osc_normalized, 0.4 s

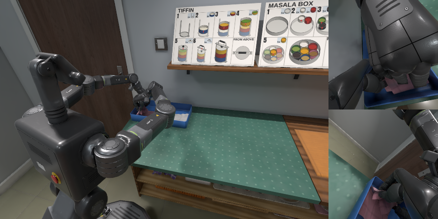R 561 121 866, 3 21 -98, -26 95 19, 0, tips 13 37 125, 19 50 125, 4 53 126, -13 47 122, -27 49 109. L 653 146 834, -11 17 -98, -43 88 20, 0, tips 14 -39 125, 21 -51 126, 5 -48 126, -12 -47 122, -28 -49 109. Base. Camera -172 -583 1509, 69 47 -55, 52 -85 -7

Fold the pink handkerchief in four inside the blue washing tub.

[-0.031, 0.117, -0.051, 0.097, 0.022, -0.005, 1.00, 0.000, 0.000, 0.000, 0.004, 0.007, 0.003, 0.000, 0.000, 0.000, 0.000, 0.000, 0.000, 0.000, 0.000, 0.000, -0.023, 0.077, -0.033, 0.126, 0.062, 0.001, 1.00, 0.000, 0.000, 0.000, 0.000, 0.000, 0.000, 0.000, 0.000, 0.000, 0.000, 0.000, 0.000, 0.000, 0.000, 0.000, 0.000, 0.000, 0.000]
